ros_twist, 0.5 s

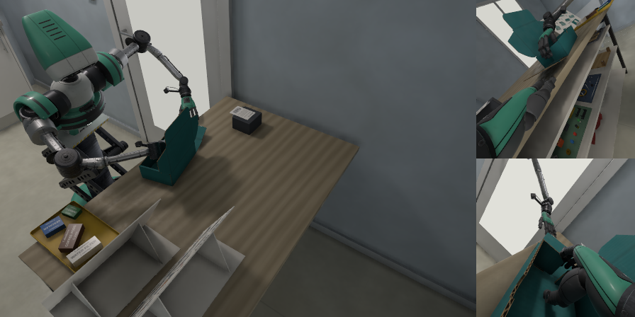R 543 79 852, -3 41 -91, -8 91 41, 60, tips 15 12 124, 21 87 124, 4 88 125, -13 89 122, -27 89 109. L 432 347 790, 19 -24 -95, -60 74 -30, 30, tips 55 -104 75, 27 -143 97, 5 -154 102, -17 -142 101, -40 -123 85. Base. Camera 1356 -885 1931, -32 65 -69, 90 43 -1

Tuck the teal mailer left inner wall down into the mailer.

right_twist: {linear: {x: 0.002, y: -0.012, z: 0.001}, angular: {x: 0.11, y: 0.01, z: -0.01}}
right_gripper: {position: 0.071}
right_thumb: {thumb_x: -0.001, thumb_y: 0.008, thumb_z: 0.000}
right_index: {index_x: -0.001, index_y: -0.008, index_z: 0.001}
right_middle: {middle_x: -0.002, middle_y: -0.005, middle_z: 0.000}
right_ring: {ring_x: 0.000, ring_y: -0.009, ring_z: 0.000}
right_little: {little_x: 0.000, little_y: 0.000, little_z: 0.001}
left_twist: {linear: {x: 0.029, y: -0.069, z: 0.000}, angular: {x: 0.00, y: 0.00, z: 0.00}}
left_gripper: {position: 0.030}
left_thumb: {thumb_x: 0.000, thumb_y: 0.000, thumb_z: 0.000}
left_index: {index_x: 0.000, index_y: 0.000, index_z: 0.000}
left_middle: {middle_x: 0.000, middle_y: 0.000, middle_z: 0.000}
left_ring: {ring_x: 0.000, ring_y: 0.000, ring_z: 0.000}
left_little: {little_x: 0.000, little_y: 0.000, little_z: 0.000}
cmd_vel: {linear: {x: 0.000, y: 0.000}, angular: {z: 0.000}}
